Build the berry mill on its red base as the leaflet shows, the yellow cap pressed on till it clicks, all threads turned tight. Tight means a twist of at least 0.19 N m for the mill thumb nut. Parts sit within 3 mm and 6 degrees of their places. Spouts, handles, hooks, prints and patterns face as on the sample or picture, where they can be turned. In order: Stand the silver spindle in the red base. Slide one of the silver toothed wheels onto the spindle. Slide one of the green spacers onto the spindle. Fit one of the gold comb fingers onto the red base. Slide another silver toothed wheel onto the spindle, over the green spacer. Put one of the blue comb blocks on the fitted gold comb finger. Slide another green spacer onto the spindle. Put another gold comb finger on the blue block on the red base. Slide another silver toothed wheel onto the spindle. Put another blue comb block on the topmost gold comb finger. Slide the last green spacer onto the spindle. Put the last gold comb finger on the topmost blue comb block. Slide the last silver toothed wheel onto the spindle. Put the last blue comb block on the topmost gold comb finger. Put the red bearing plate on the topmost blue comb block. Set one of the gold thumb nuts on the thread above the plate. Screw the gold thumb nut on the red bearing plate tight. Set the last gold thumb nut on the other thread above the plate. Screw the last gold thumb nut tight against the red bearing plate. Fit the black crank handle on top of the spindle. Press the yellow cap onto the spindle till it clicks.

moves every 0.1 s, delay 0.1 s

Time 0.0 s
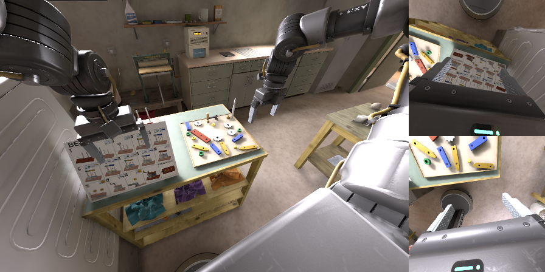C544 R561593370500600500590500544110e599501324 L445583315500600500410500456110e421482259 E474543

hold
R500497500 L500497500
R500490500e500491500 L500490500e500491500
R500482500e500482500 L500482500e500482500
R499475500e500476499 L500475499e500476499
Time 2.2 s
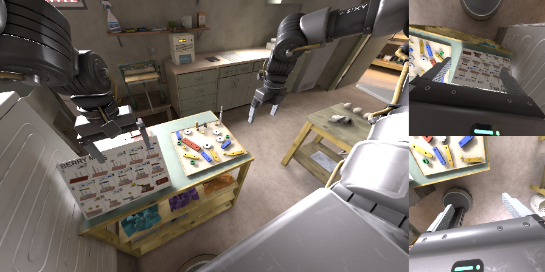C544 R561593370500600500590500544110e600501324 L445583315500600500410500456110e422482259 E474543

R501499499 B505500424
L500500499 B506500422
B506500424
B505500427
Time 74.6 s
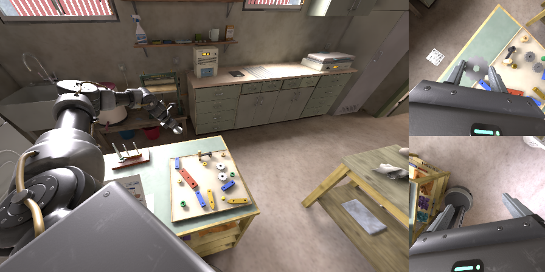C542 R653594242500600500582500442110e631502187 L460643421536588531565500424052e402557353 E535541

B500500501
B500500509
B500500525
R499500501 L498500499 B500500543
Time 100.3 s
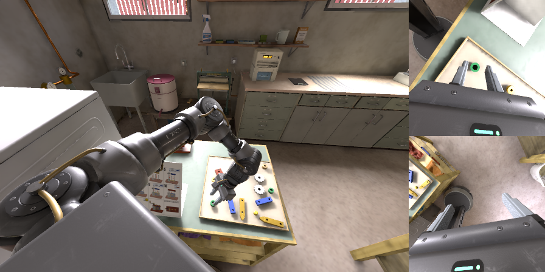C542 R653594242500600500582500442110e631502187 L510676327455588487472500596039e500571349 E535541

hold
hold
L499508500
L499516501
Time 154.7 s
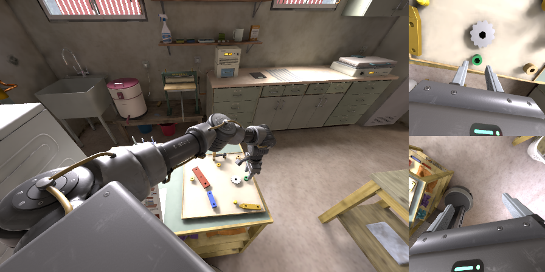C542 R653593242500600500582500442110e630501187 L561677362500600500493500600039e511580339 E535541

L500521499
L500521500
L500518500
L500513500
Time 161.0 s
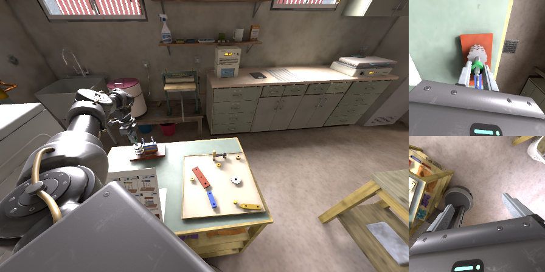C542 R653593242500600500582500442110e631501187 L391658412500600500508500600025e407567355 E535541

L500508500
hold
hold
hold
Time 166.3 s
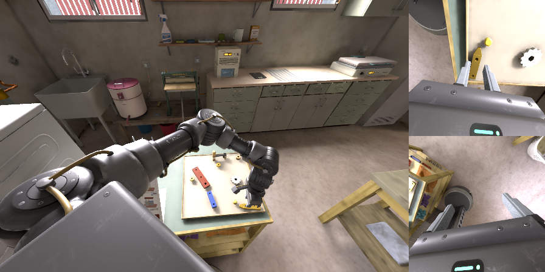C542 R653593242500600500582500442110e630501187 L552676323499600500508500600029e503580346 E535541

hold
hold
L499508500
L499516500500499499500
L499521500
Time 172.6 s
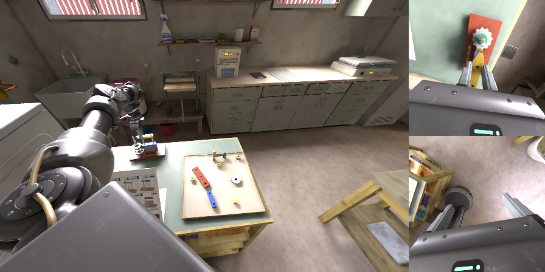C542 R653592242500600500582500442110e631501187 L404651414501600494482506598023e418564360 E535541

L500504500
L500505500
L500505500
L500505500
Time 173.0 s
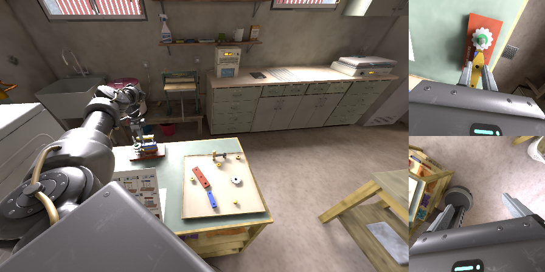C542 R653593242500600500582500442110e630501187 L404653414501600494482506598023e418565360 E535541

L500505500
L500504500
L500502501
L500501501
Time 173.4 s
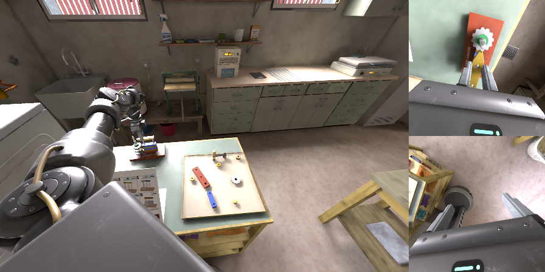C542 R653593242500600500582500442110e630501187 L404655414501600494482506598023e419567360 E535541

hold
L500501501
L500501501
L500501501
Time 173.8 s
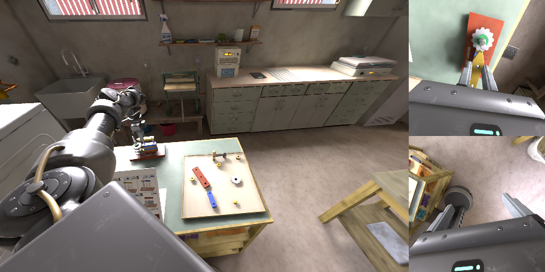C542 R653593242500600500582500442110e630501187 L404656414501600494482506598023e419568360 E535541

L500502501
hold
hold
hold
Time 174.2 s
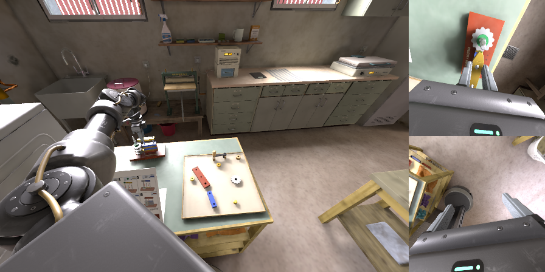C542 R653593242500600500582500442110e630501187 L404657414501600494482506598023e420568360 E535541

L499508498503499500500
L500511499507499501500
L499514500
L500515500
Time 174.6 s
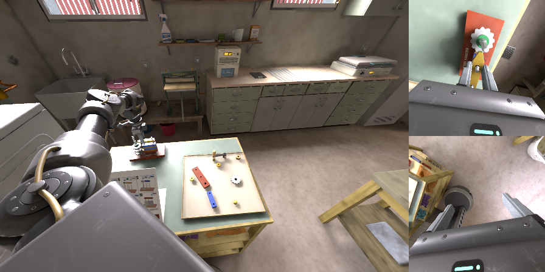C542 R653593242500600500582500442110e630501187 L403660414500600498481502598023e412567357 E535541

L500515500
L501511500500500501510
L500505500500500500506
hold
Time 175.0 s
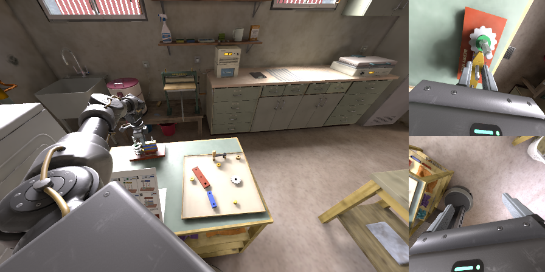C542 R653593242500600500582500442110e630501187 L404665414500600500481500598023e413571357 E535541

hold
hold
L501500500
hold
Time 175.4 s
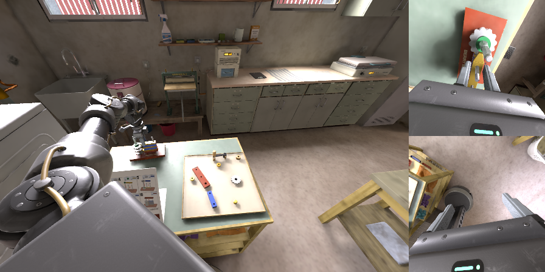C542 R653592242500600500582500442110e631501187 L404666414500600500481500598029e413571357 E535541

hold
hold
hold
hold
hold
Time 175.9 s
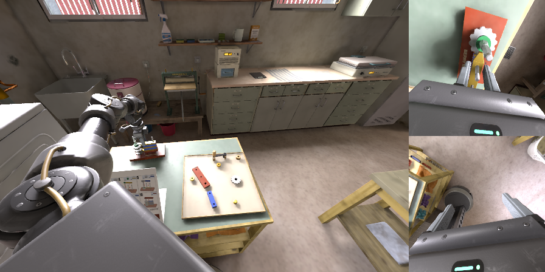C542 R653593242500600500582500442110e630501187 L404666414500600500481500598029e413571357 E535541

L500489500
L501477500
L506464498
L513458494
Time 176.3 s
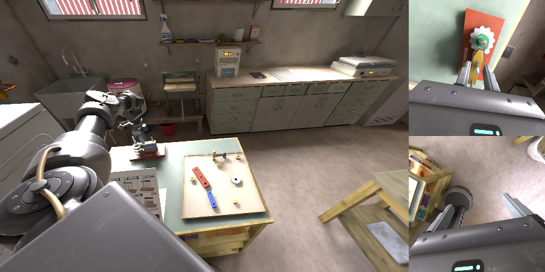C542 R653593242500600500582500442110e630501187 L404659414500600500481500598029e411568356 E535541

L525460489500499500500
L536466486500498500500
L545476483
L551485481500498500538e497488498
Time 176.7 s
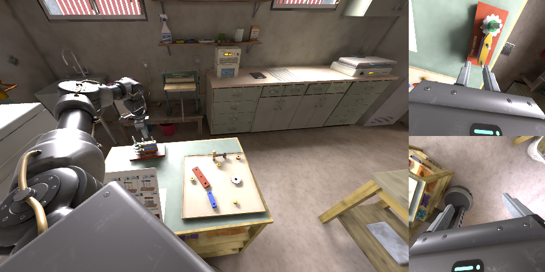C542 R653593242500600500582500442110e631501187 L416644410500600501480499598029e403558353 E535541

Re500499500 L554493480e505490503
L555498480499498500500e514490507
L555502479499498500500e518494509
L556503480
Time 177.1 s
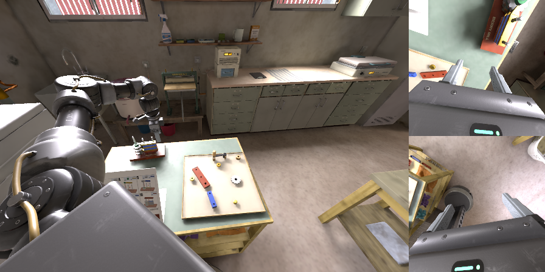C542 R653593242500600500582500442110e631501187 L438641401499600501477499597067e404554354 E535541

L554508479499498499500
L553509479
L553510480500498500500
L553512480500498500500e533502513
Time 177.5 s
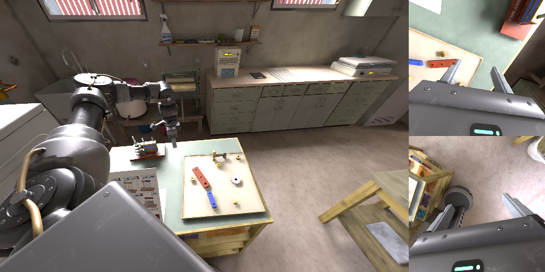C542 R653593242500600500582500442110e631501187 L461644392500600500475500597067e414554358 E535541

L553513480
L554514480500498499500
L553515480
L552515480500498500500
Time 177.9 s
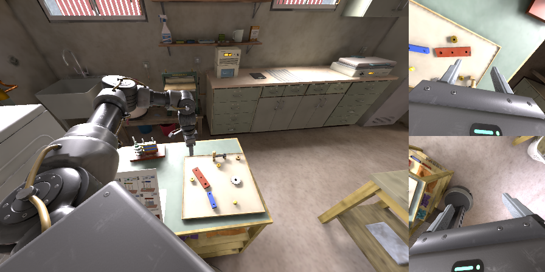C542 R653594242500600500582500442110e631502187 L483651384500600501472499596067e429557363 E535541

L551516481500498500500
L551517481500498500500e547511502
L551518481500498500500e550512500
L552518481e549513496
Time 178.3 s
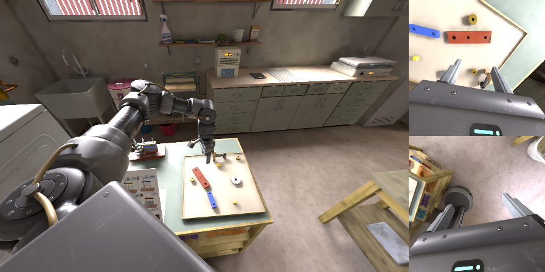C542 R653594242500600500582500442110e631502187 L502657376500600500469499595067e449562365 E535541

L551519481500499499500e549516494
L550521481500498499500e549516490
L548523481
L548521482500499500500
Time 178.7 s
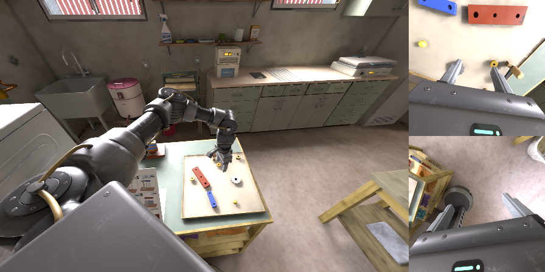C542 R653593242500600500582500442110e630502187 L527666367500600500466500594067e470569363 E535541

L541522484500499500500
L535519487
L524516491500499499500
L514512495
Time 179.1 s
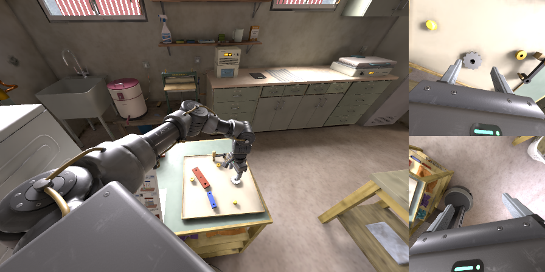C542 R653594242500600500582500442110e630502187 L542674362500600500465500594067e488576355 E535541

L505506499
L501503499
hold
hold
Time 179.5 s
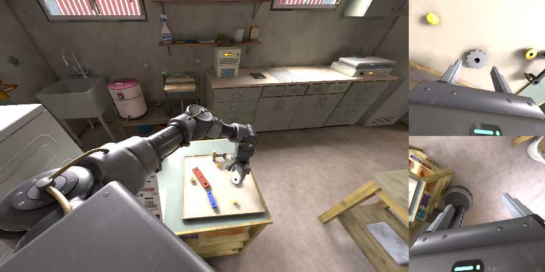C542 R653594242500600500582500442110e631502187 L546678360500600500465500594067e493579352 E535541

L500507500
L500516500
L499521500
L500520500
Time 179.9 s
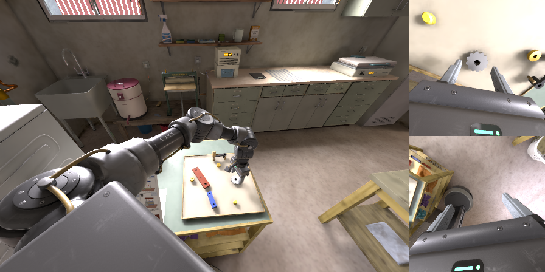C542 R653594242500600500582500442110e631502187 L546682360500600500465500594067e493581352 E535541

L500517500
L500513500
hold
L500502500
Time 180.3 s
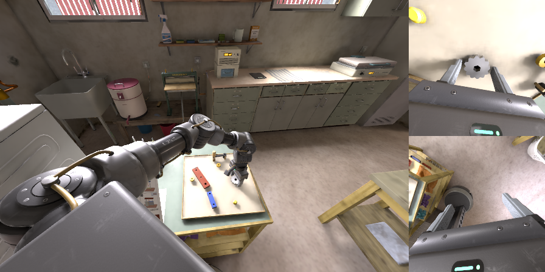C542 R653594242500600500582500442110e631502187 L546688360500600500465500594067e495586349 E535541

hold
L500500500501500500460
L500500500501500500460
L500500500500500500460
L499500500500500500460
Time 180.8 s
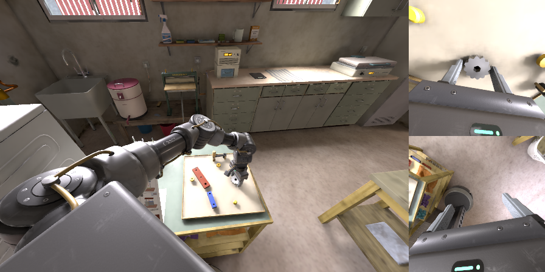C542 R653594242500600500582500442110e631502187 L546689360500600501465500594057e495587349 E535541

L499500500500500500490
L500500500500500500490
L500500500500500500490
hold
hold
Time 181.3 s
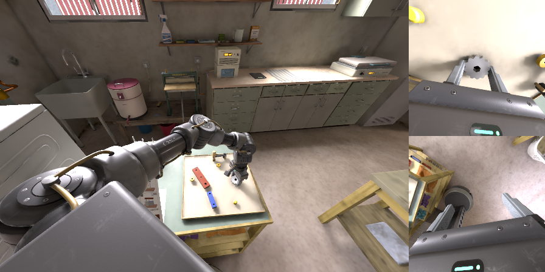C542 R653594242500600500582500442110e631502187 L546689360500600501465500594052e495587349 E535541

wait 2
L500491500
L498482501e496485508
L488477504500501500500
L475478507499503501500
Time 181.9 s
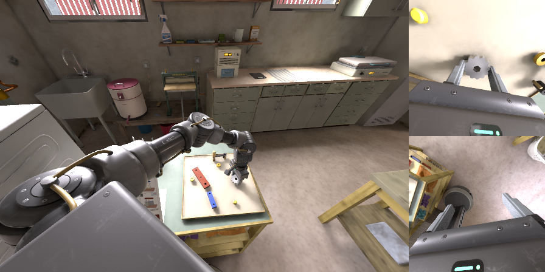C542 R653594242500600500582500442110e631502187 L546687360500600501465500594052e494584350 E535541

L463478512499504500500
L454479516500505500500
L449481517500506500500
L449482516500506500500e452481516
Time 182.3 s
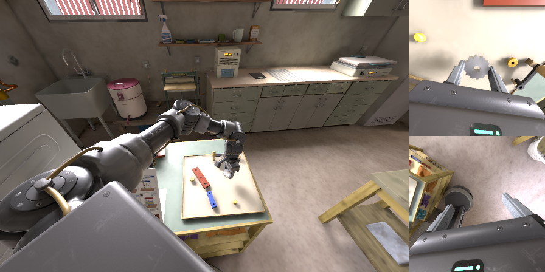C542 R653593242500600500582500442110e630501187 L534677364500600501469499595052e479576359 E535541

L450483516499506500500e452481512
L449483516499506500500e452482509
L449484516500507500500
L448486517500507501500
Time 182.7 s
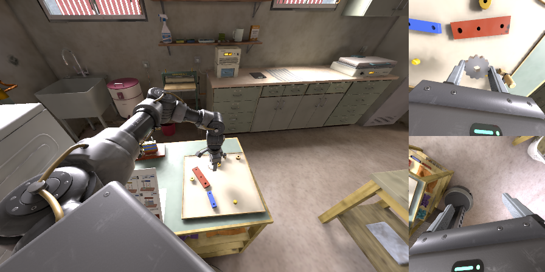C542 R653593242500600500582500442110e630501187 L510668372501600500479500598052e458568365 E535541

L448486517500507501500
L448485517500507500500
L448486517500508500500
L448486517500508500500e457486492
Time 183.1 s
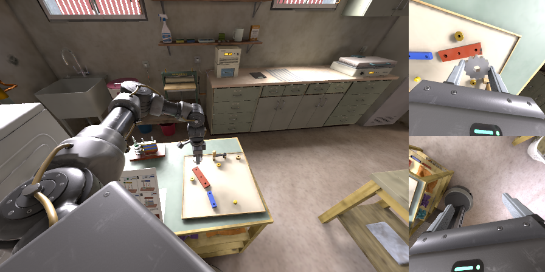C542 R653593242500600500582500442110e630501187 L488662379500600500489500599052e437562364 E535541

L449487516500507500500
L449486517500507500500
L448487517500507501500
L448487517500507501500
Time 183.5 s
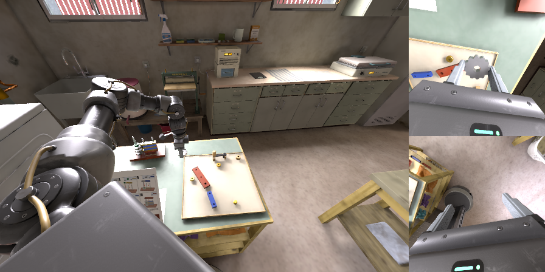C542 R653593242500600500582500442110e630501187 L469657386501600500499500600052e419558360 E535541

L448488516500508500500
L448488517500508500500e472494486
L447488517500507500500e476494487
L448488517500507501500e481496489
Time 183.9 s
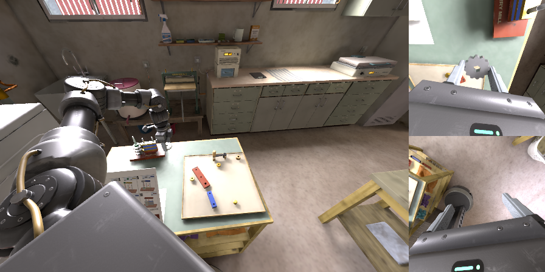C542 R653592242500600500582500442110e630501187 L444651394501600500512500599052e406555354 E535541

L448488518501507501500e484496490
L448489517501507500500
L448490517500506500500
L448491517500506501500
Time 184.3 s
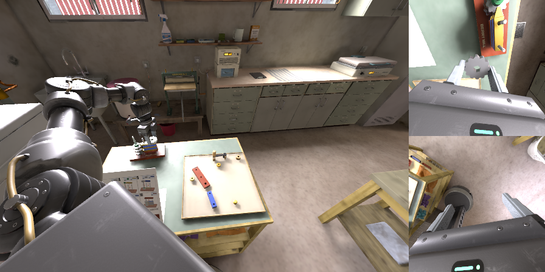C542 R653593242500600500582500442110e630501187 L422646401501600500522500598052e398554350 E535541

L448492517500506501500
L452493517501505501500
L459496514501504501500
L469500511500504501500
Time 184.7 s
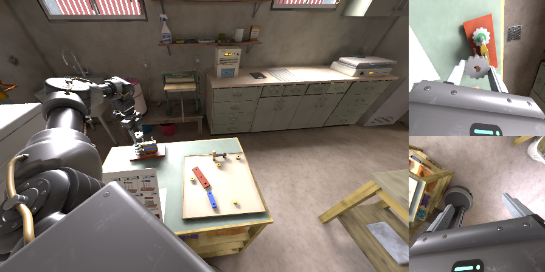C542 R653593242500600500582500442110e631501187 L400643408501600500530500595052e399555350 E535541

L481505506
L492509503
L498507501
L500502500
